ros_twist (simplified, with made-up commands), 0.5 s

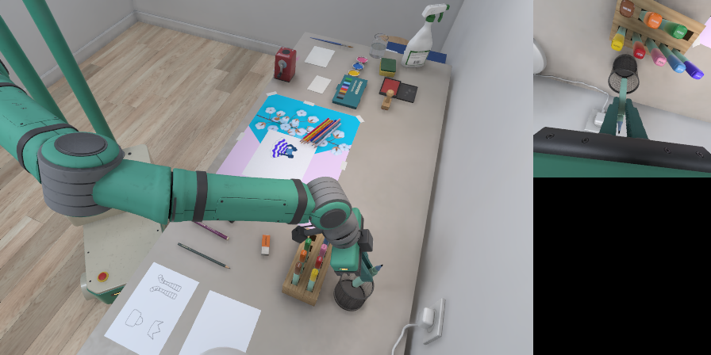R 633 677 164, 26 39 -88, -83 56 0, 15. Camera 821 356 891, -57 23 -79, 36 93 1

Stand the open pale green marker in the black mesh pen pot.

twist: {linear: {x: -0.006, y: -0.010, z: -0.124}, angular: {x: 0.00, y: 0.00, z: 0.00}}
gripper: {position: 0.000}
